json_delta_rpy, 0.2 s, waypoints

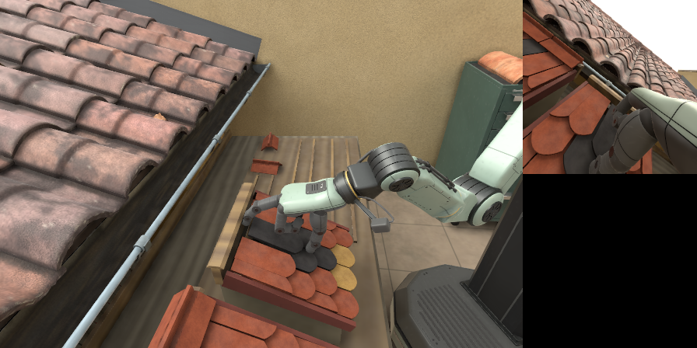R 775 68 1006, 33 -12 -94, 88 -31 35, 82, tips 20 -2 149, 27 50 76, 5 149 145, -13 45 71. Base. Camera 862 491 1468, -10 -83 -55, -98 18 -10

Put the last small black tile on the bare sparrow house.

{"arm": {"position": {"x": -1.3, "y": -1.5, "z": 2.7}, "rotation": {"roll": -1.1, "pitch": -2.5, "yaw": 0.0}, "thumb": {"thumb_x": 0.4, "thumb_y": 0.3, "thumb_z": 0.0}, "index": {"index_x": 0.0, "index_y": 0.0, "index_z": 0.4}, "middle": {"middle_x": 0.1, "middle_y": -0.1, "middle_z": 0.1}, "ring": {"ring_x": 0.1, "ring_y": -0.5, "ring_z": 0.4}}}
